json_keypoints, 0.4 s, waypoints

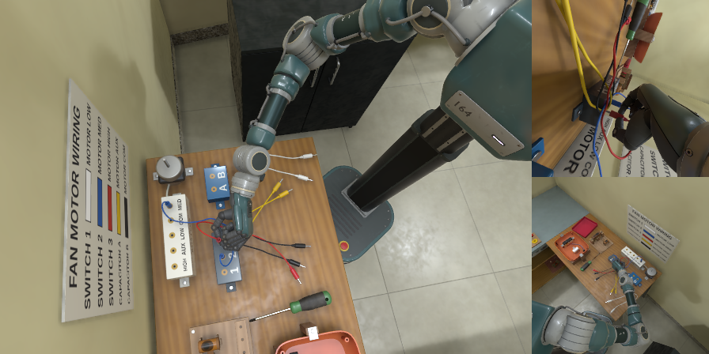R 568 -162 69, 92 -7 -39, 7 100 0, 1, tips 17 34 107, 19 54 110, 7 45 63, -10 43 56, -22 42 51. Base. Camera 578 -34 865, -25 -22 -94, -77 64 6
{"arm": {"points": [457.6, -153.3, 115.7, 566.9, -172.0, 68.6, 568.4, -151.3, 68.5], "thumb": [17.1, 33.8, 106.9], "index": [18.6, 54.4, 109.5], "middle": [6.7, 44.7, 62.9], "ring": [-9.7, 43.0, 55.7], "little": [-22.0, 41.6, 50.7]}, "base": [0.0, 0.0, 0.000]}

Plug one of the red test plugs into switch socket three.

{"arm": {"points": [456.7, -152.7, 108.4, 565.5, -171.6, 60.2, 567.0, -150.8, 60.1], "thumb": [20.5, 55.3, 92.8], "index": [24.1, 32.4, 92.0], "middle": [6.7, 44.8, 62.9], "ring": [-9.8, 43.2, 55.6], "little": [-21.7, 41.6, 50.6]}, "base": [-0.2, 0.0, 0.000]}
